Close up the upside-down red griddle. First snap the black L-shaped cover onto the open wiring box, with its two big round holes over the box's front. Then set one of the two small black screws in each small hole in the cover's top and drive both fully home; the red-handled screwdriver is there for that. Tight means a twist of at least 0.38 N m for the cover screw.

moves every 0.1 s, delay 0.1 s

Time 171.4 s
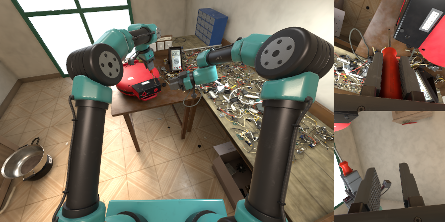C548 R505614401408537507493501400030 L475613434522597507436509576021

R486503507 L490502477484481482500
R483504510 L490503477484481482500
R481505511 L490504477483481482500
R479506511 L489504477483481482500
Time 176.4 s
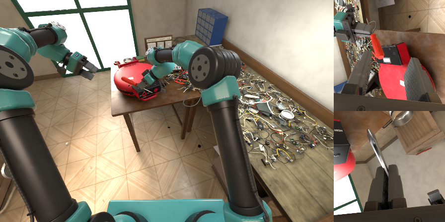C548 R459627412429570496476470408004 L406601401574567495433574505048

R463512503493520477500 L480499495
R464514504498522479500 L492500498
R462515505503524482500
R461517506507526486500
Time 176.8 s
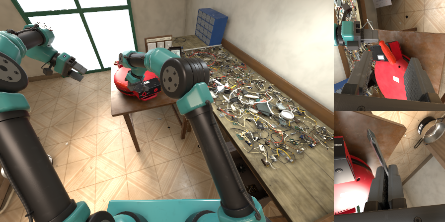C548 R444633414457590503441474424004 L396601398574567495433574505048

R460518506510527489500 L500500500501500500500
R462521506512525493500
R465524507513521497500
R471531508511516499500
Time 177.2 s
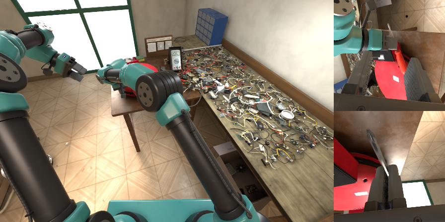C548 R428640416479594527413495451004 L396601398574567495433574505048

R479536509508510500500
R486541510504505501500
R491544511
R494542511501500500500
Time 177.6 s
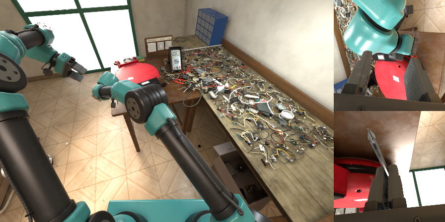C548 R418655420486590541406500467004 L397601398574567495433574505048

R495537511
R496529511
R498524511
R498518511
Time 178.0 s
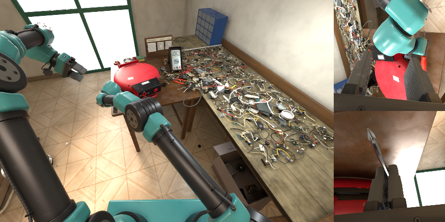C548 R415671425486590541406501467004 L397601398574567495433574505048

R499514510
R499509507
R499506504
hold
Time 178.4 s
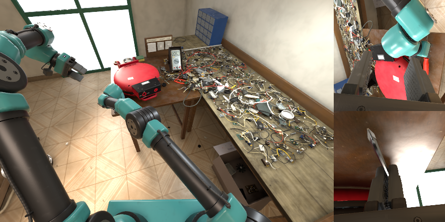C548 R415678429486590541406501467004 L397601398574567495433574505048

hold
hold
R500500500
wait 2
R500501501
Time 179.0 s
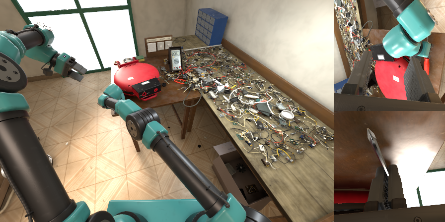C548 R414678429486590542406501467004 L397601398574567495433574505048

R500502501
R500503500
R500503500
R500503500
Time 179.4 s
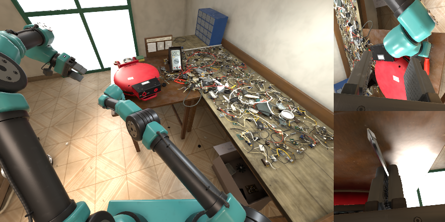C548 R414679430486590541406501467004 L397601398574567495433574505048

R499503500
R499502500
R500502500
hold
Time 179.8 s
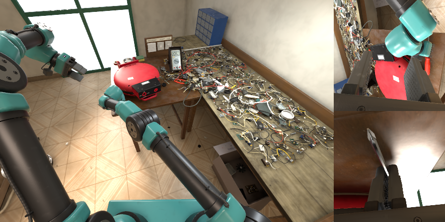C548 R414681430486590542406501467004 L397601398574567495433574505048

R500500500
hold
hold
hold
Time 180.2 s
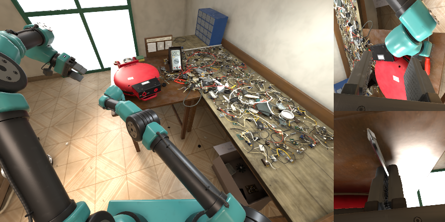C548 R414681430486590542406501467004 L397601398574567495433574505048

hold
hold
R500500500500500500523
hold
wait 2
